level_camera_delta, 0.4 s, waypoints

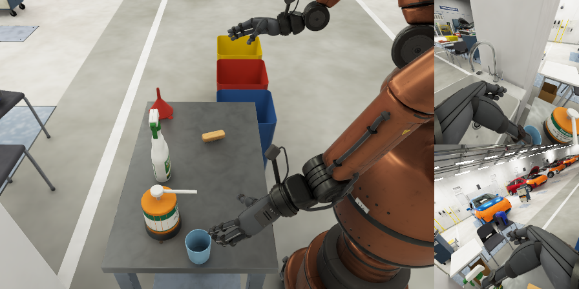R 69 394 880, -81 33 -49, -49 10 87, 81, tips 13 -10 103, 18 89 104, 3 90 105, -11 90 102. L 24 551 376, -56 67 49, 58 -12 81, 81, tips 13 10 103, 18 -89 104, 3 -89 105, -11 -90 102. Camera 854, 0 68 73, 100 0 0

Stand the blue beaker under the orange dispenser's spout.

R500500500 L463646540475508483500
